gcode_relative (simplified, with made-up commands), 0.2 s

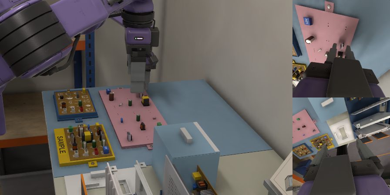R 413 -240 1115, 0 0 -100, -28 -96 0, 94. L 618 246 857, -1 0 -100, 100 -10 -1, 30. Base. Camera 106 -1045 1484, 35 83 -44, 93 -36 4

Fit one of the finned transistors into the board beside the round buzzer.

T2 G91 G1 X0.2 Y0.2 Z-1.6
